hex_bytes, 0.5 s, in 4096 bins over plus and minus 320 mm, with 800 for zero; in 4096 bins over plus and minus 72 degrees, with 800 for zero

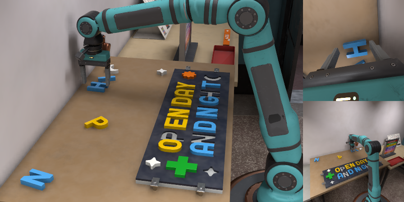R -215 676 1432, 1 100 0, -97 1 24, 84. Base. Camera 718, 0 47 88, 100 0 0

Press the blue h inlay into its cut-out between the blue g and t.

80480382B8008008003CA800800800
